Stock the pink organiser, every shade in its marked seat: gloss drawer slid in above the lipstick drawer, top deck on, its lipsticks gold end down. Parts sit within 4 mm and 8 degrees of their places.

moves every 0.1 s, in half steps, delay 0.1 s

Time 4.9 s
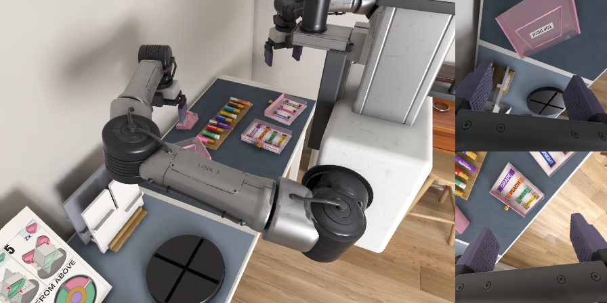C543 R544635509499600500594501535094e624594524 L452645446500600502598501478094e453602363

hold
B496500506
B485500520
B470500537
B459501551
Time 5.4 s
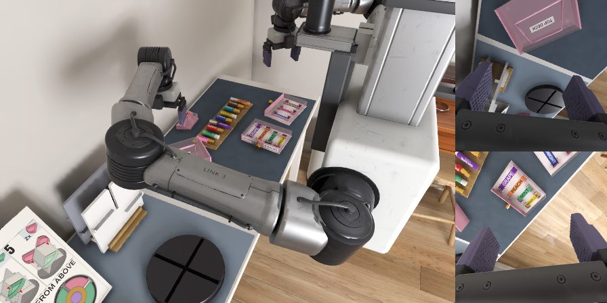C543 R542635506499600500592501539094e623594524 L452645440499600502598501482094e456602359

B453503558
B454505558
B460506551
B472506537
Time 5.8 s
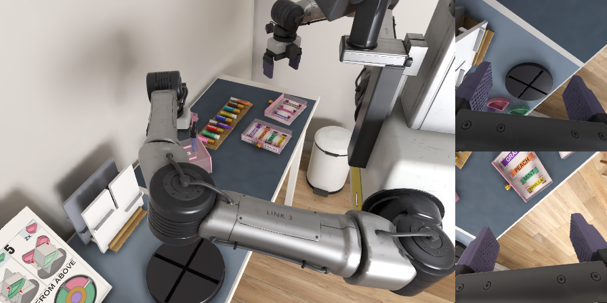C543 R540635489499600500584501554094e616594522 L463645409499600502600501499094e479602332

B487504518
hold
hold
hold
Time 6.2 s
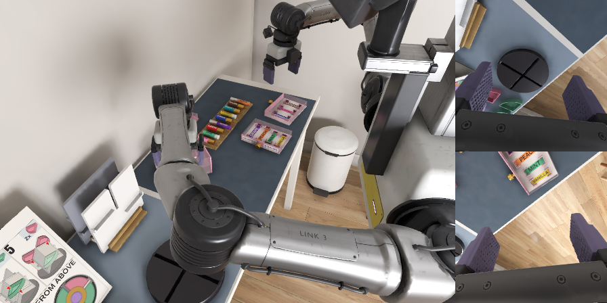C543 R539635484499600500581501558094e613594520 L467645400499600502600501504094e490602320

hold
hold
hold
L504496487500496500500
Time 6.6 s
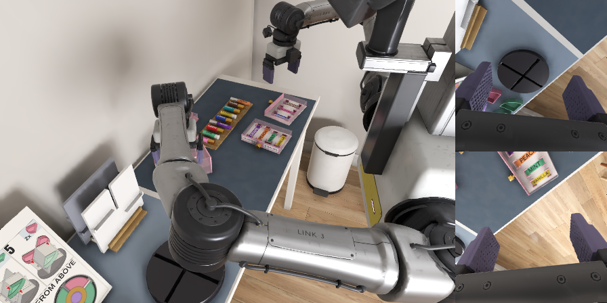C543 R539635484499600500581501558094e613594520 L466645400499600502600501504094e489602321

L509490468500490500500
L514484443500480500500
L519478424500474500500
L521474414500470500500
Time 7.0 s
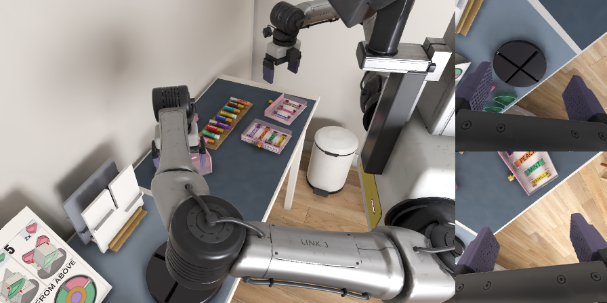C543 R539635484499600500581501558094e613594520 L469643391499600502599501515094e489600314

L523472410500468498500
L524474407500468498500
L524472407500468500500
L524472407500468500500
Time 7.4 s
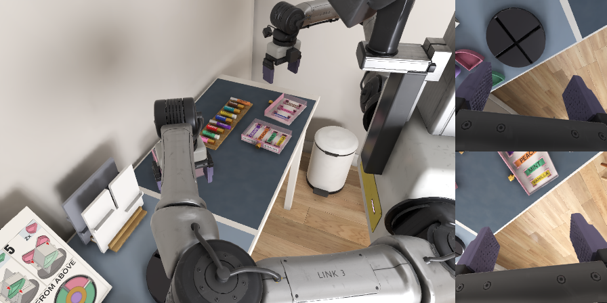C543 R539635484499600500581501558094e613595520 L474637371498600502593501538094e493597294

L524472407498468498500e538482415
L524472407498468498500
L524472407500468500500
L524472407500468500500
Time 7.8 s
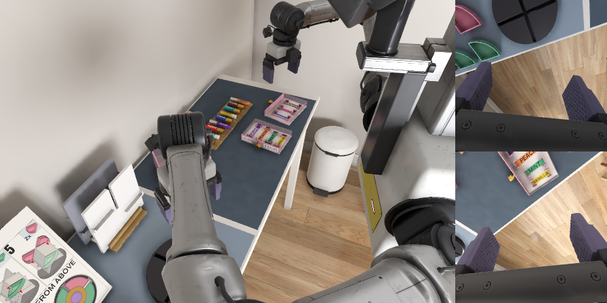C543 R539635484499600500581501558094e613595520 L479631351498600501581501559094e501594275

L524472407500468498500
L522472408500468498500
L523474410500468498500
L523474413498470500500e559502436
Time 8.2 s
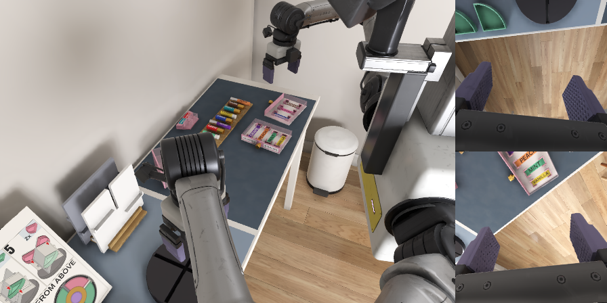C543 R539635484499600500581501558094e613595520 L485625331498600501564500577094e512594257

L522476420498472500500
L515482439500478500500
L510488460500486498500
L505494481
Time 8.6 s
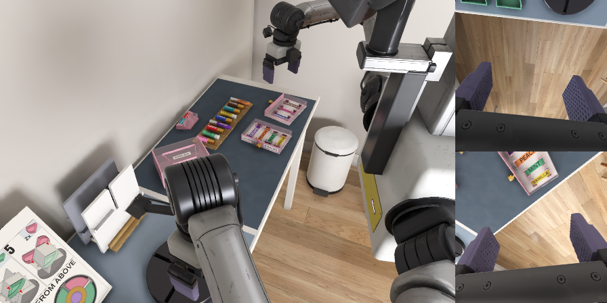C543 R539635484499600500581501558094e613594520 L489620315498600501548500588094e524596245

L501498494500498500500
hold
hold
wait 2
L498500502
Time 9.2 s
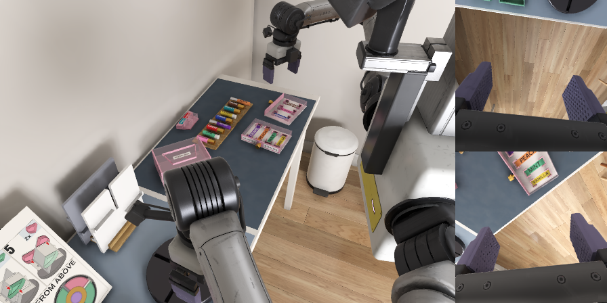C543 R539635484499600500581501558094e613594520 L489620314498600501547500589094e526597244

L499500504
hold
hold
hold
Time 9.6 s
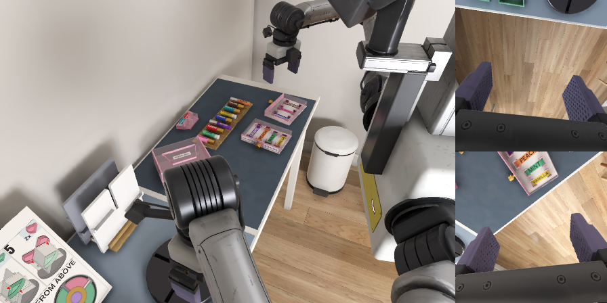C543 R539635484499600500581501558094e613594520 L489620314498600500547500588094e525596244

hold
R497502496496500501500
R497502490490498502500e500506502
R493504481483498505500e502510502
R490504473477498506500e505516505
R489502465469498507500e503522506
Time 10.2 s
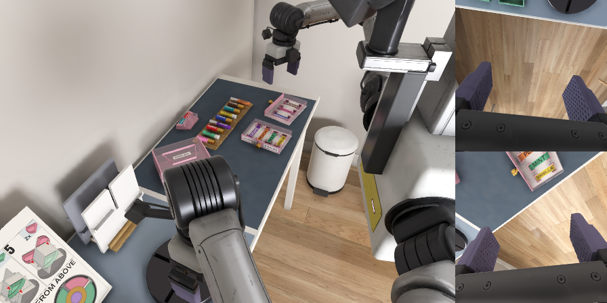C543 R538636482498600493581506559094e613596521 L489620314498600500547500588094e525596244

R483500458461498510500e503526506
R479496453455498513500e503532508
R476488447450500514500e499538508
R469478444446502516500e497540509
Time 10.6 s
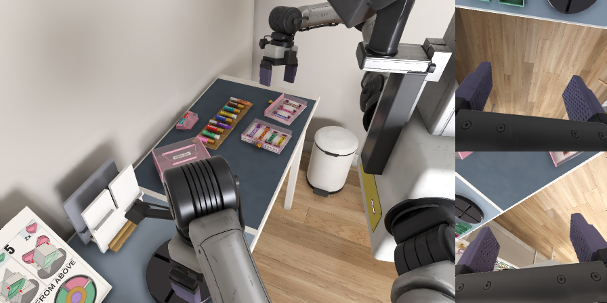C543 R535636473491593465579528555094e614601522 L489620314498600500547500588094e525596244

R463468443440504519500e493542507
R457456444434506520500
R452444451432510518500
R443434460430516519500
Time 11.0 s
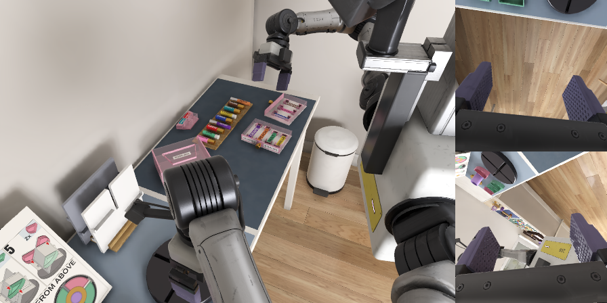C543 R527629461478567429574559533094e612611524 L489620314498600500547500588094e525596244

R437428473428520517500
R429426487427524513500
R421428500429530509500e462548502 Le500502500
R415436511430534503500e458536500
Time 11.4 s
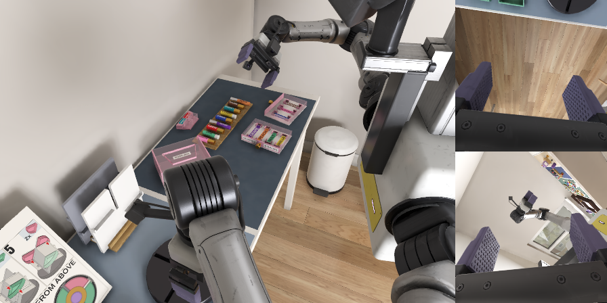C543 R514614455461518410567573486094e606622525 L489620314498600500547500588094e525596244

R406446522432536494500e451534499
R399468530439538483500e447534498
R395490530445538474500e438530493
R394514524452536465500e436526492
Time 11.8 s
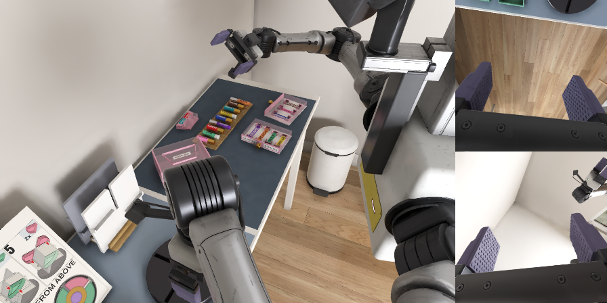C543 R494602459438478425559550437094e596630525 L489620314498600500547500588094e525597244

R397536512461534455500
R403558499470530448500e429510487
R413576487479524441500e429502485
R427592473490518435500e429494483
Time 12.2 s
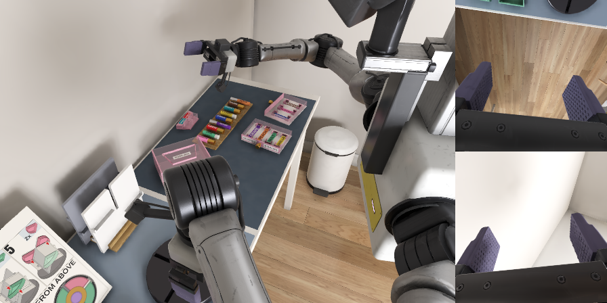C543 R471609461415483450549510413094e581634522 L489620314498600500547500588094e525596244

R448598463502514433500e433484482
R468602462510510432500
R489598467516504433500
R506590475523500436500e453466483
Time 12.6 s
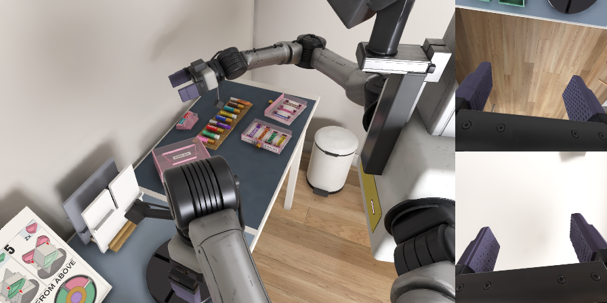C543 R459630454412526460537487408094e566631518 L489620314498600500547500588094e525597244

R520580487527498439500e459462484
R530568499528496443500e465466485
R540556508528494447500e474470486 Le502492500
R543544516529494451500e478470489 Le504490497
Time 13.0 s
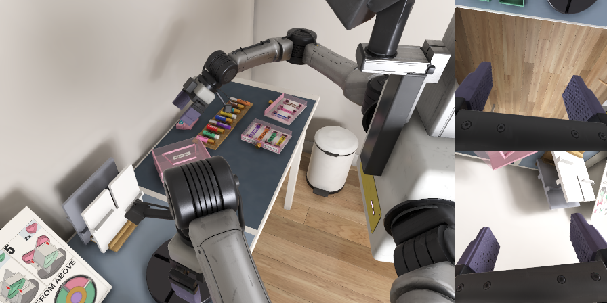C543 R462648451435569469533488406094e557624515 L489620314498600500547500588094e525597244

R545534519527494453500e480470489 Le502496498
R546526523526492458500e484474490
R544516526523492462500e491474493
R540508526519492467500e491478493
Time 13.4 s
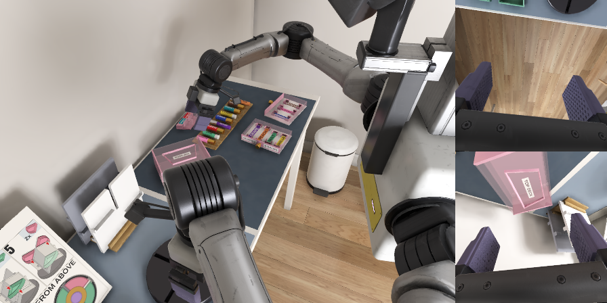C543 R472656455465592483535496406094e554618513 L489620314498600500547500588094e525596244

R538502525518494469500e493480495
R533500519514494474500e493484495
R529500518511494478500e495484495
R524498514509496480500e497484496
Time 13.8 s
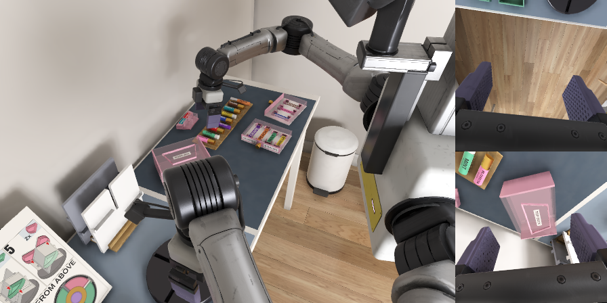C543 R481657460488599494539500408094e552614511 L489620314498600500547500588094e525596244

R518496511508496485500e495492497
R511496506505498491500
R507498503501498496500
hold
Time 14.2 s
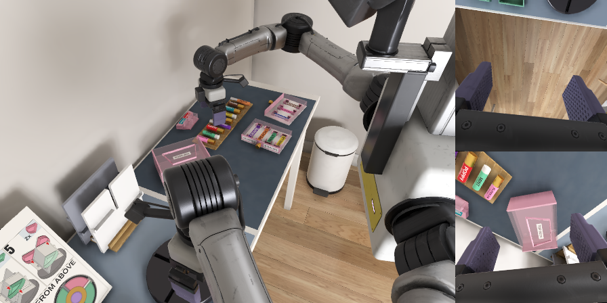C543 R485657463499600500542500409094e552611511 L489620314498600500547500588094e525596244

hold
hold
R489508496502500500482
R478518489
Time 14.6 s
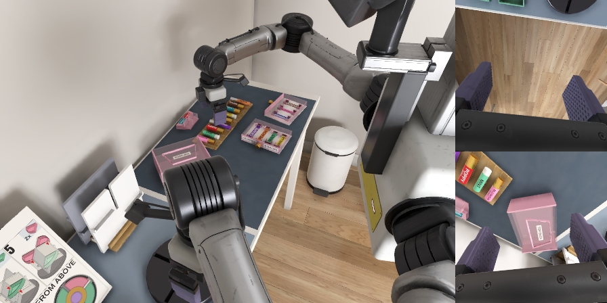C543 R485657463500600500542500409094e552612511 L489620314498600500547500588094e525596244

R463532481500502500500
R452544475
R445550472
R443552472
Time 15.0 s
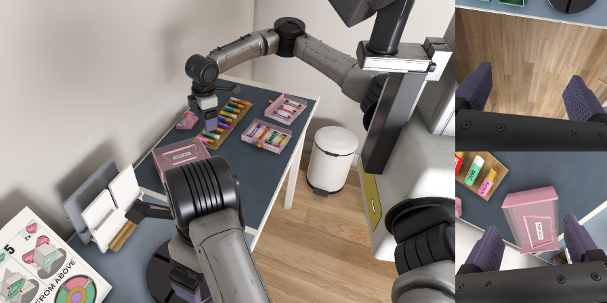C543 R478663459500600500542500409076e544614506 L489620314498600500547500588094e525596244

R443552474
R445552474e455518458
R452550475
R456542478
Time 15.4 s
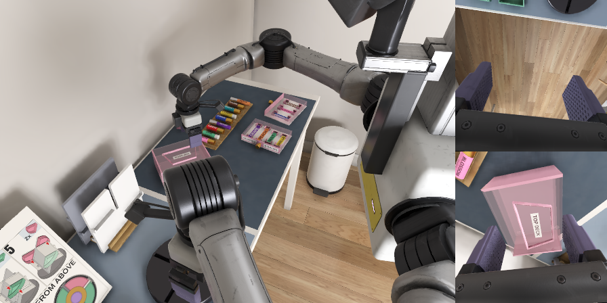C543 R465675453500600500542500409076e534619497 L489620314498600500547500588094e525596244

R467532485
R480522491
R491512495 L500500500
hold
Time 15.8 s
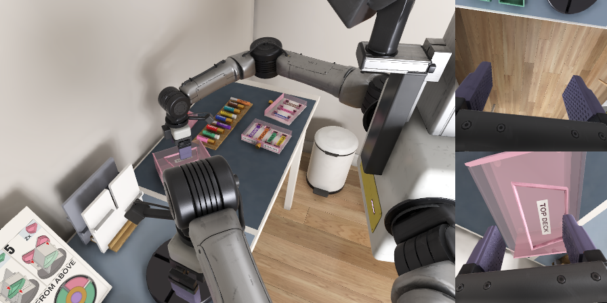C543 R458682450500600500542500409076e528623491 L489620314498600500547500588094e525596244

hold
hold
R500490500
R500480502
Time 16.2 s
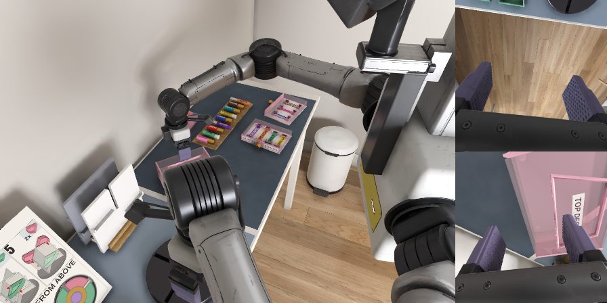C543 R458683449500600500542500409076e527623490 L489620314498600500547500588094e525596244

R503464510500494500500
R509456519502486498460
R520458535503472495460
R528468552503456495460
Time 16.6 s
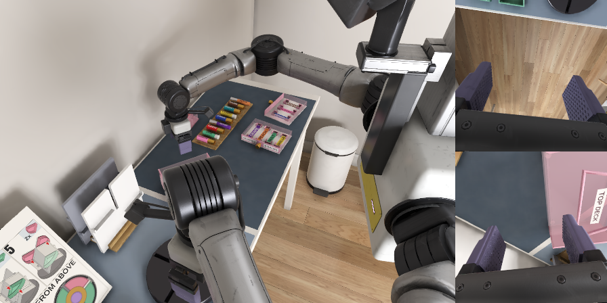C543 R459676452501600501546500411076e529620492 L489620314498600501547500588094e525596244

R535482570505444493500e538484539
R538492577507438493461e543486540
R538498579507436495500e549492543
R541500581507436495500e549494541
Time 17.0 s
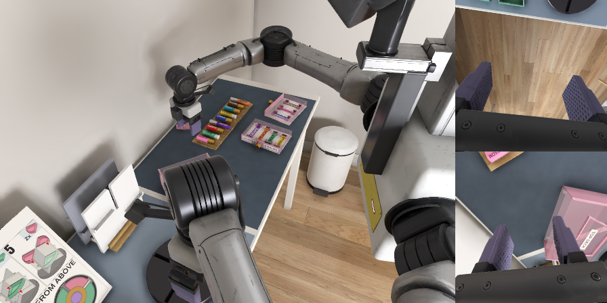C543 R466671466504600505577501436050e537617500 L489620314498600501547500588094e526596244

R541500581507434495500
R539500581508434497500
R538500579510434498500
R538500579510434498500
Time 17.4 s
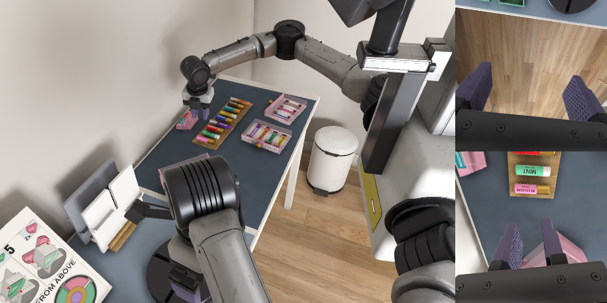C543 R475671483502599513598501481029e549616509 L489620314498600501547500588094e526596244

R539502581510434498500
R539504583508436501500
R539508583509438503500
R539514583507440503500e575504527
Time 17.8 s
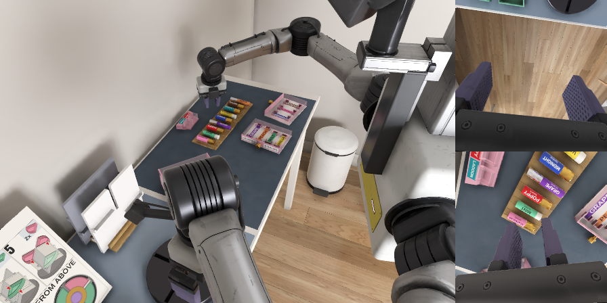C543 R483671501494598519595500530029e563617517 L489620314498600501547500588094e526596244

R539524581507444503500e574504523
R536530579507450505500
R536538575505458503500
R535542570503466504500
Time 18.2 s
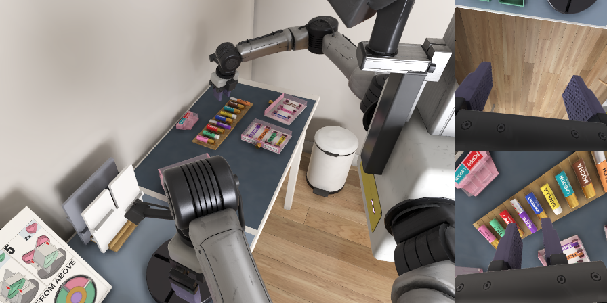C543 R491676519483597519575500566029e579619523 L489620314498600501547500588094e526596244

R532546564503472504500
R530550562502476502500
R529550560502478502500
R527546555502482502500
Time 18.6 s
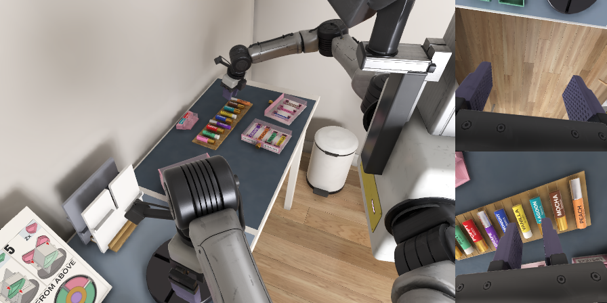C543 R499686534477596516558500582029e588623524 L489620314498600501547500588094e526596244

R520534539502486502500
R512522524500490502500
R506510513
hold
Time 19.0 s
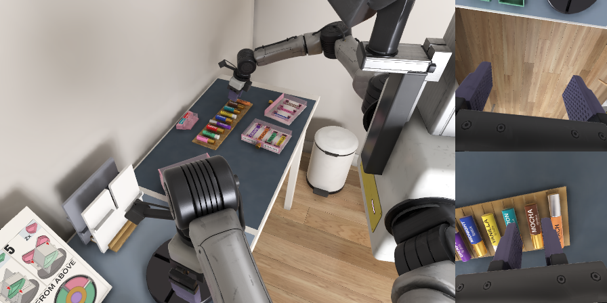C543 R503694543474596514548500588029e592625525 L489620314498600501547500588094e525596244

hold
hold
R500510498
R501520496
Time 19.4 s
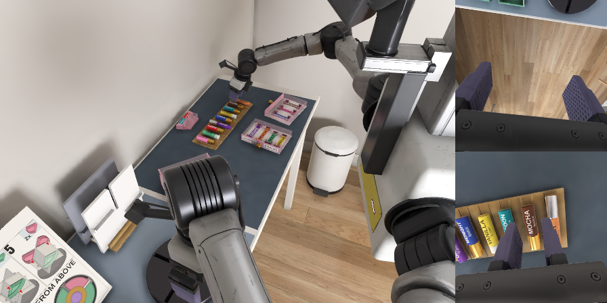C543 R503694544474596514548500588029e592625525 L489620314498600500547500588094e525596244

R501532494
R501540496500498500500
R500532498
R500520500
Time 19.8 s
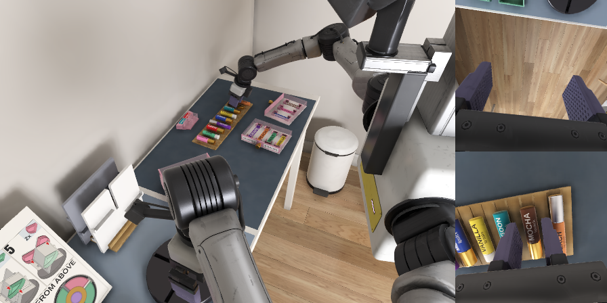C543 R504702543474596514547500588029e590626524 L489620314498600500547500588094e525596244

R500508500
hold
R500500500500500500485
hold
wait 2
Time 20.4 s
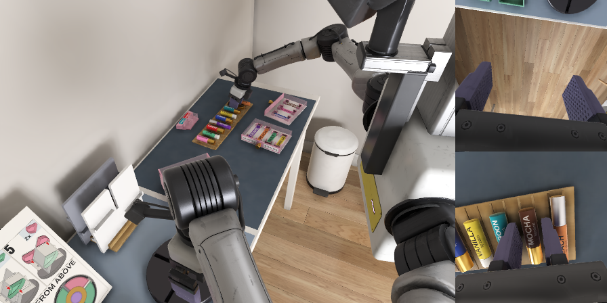C543 R504703543474596514547500588029e590627524 L489620314498600500547500588094e525596244

hold
hold
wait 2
R500492500500502500494
R502482500
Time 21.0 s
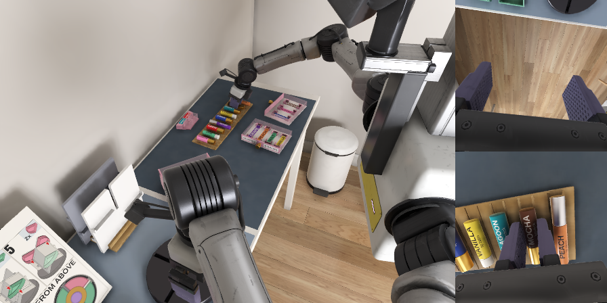C543 R504703543474596514547500588019e590627524 L489620314498600500547500588094e525596244

R506468501500510500500
R510460502500520500500
R519462503500534500500
R527470502500544500500
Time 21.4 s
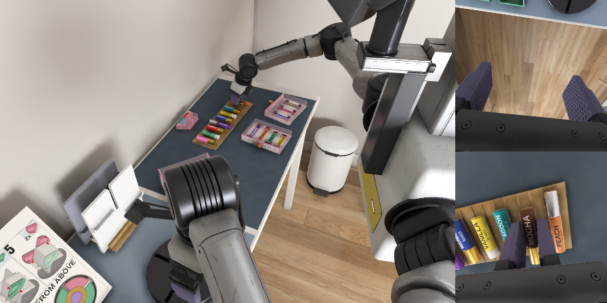C543 R505697543475596516554500584018e593625525 L489620314498600501547500588094e525596244

R531482501500554500500
R535492505500560500500
R535496505500562500500
R537498502500562500500
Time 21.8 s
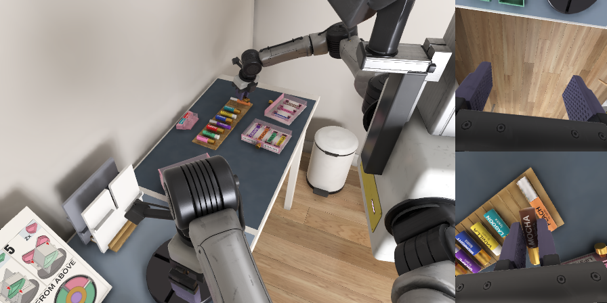C543 R512693544483595524582500557018e597624525 L489620314498600501547500588094e525596244

R539500502500564500500
R539500502500566500500
R537500502500566500500
R537500502500564500500
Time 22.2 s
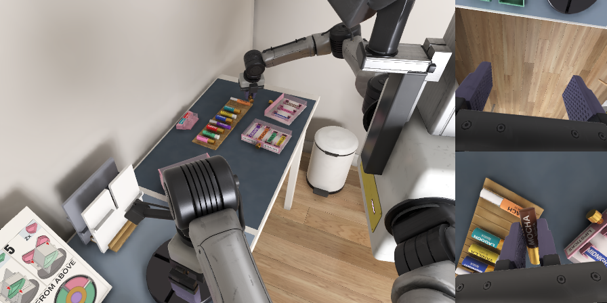C543 R520692544496595530599501511018e600624525 L489620314498600500547500588094e525596244

R538500500500564500500
R538500500498564500500
R538500500498564500500
R538500500500564498500
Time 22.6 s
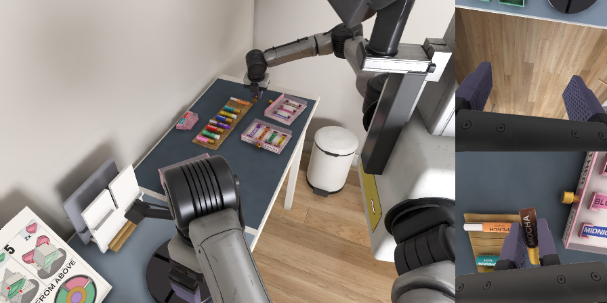C543 R528692544510596528593501463018e602625525 L489620314498600500547500588094e525596244

R538500500500564498500
R540500500500564500500
R540500500500564500500
R542502500500564500500
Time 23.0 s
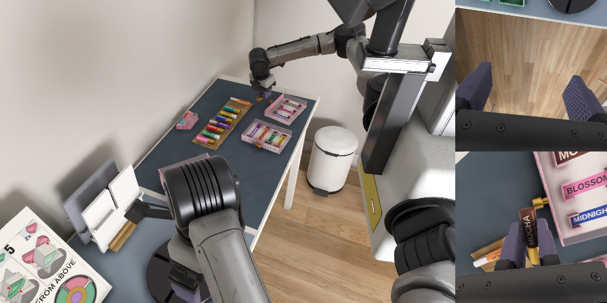C543 R537692544522596519565500424018e604624525 L489620314498600500547500588094e525596244

R542502498500564500500
R544502497500564500500
R546502499500564500500
R550504498500564500500
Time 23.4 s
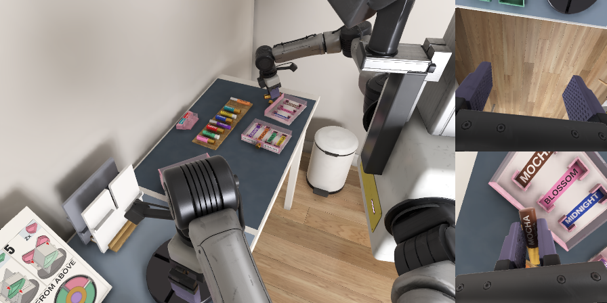C543 R546693544529596507521500402018e609624525 L489620314498600501547500588094e525596244

R552506498500564500500e543504493 Le500498500
R555506500500564500500
R556506497498566500500
R559508499500558500500
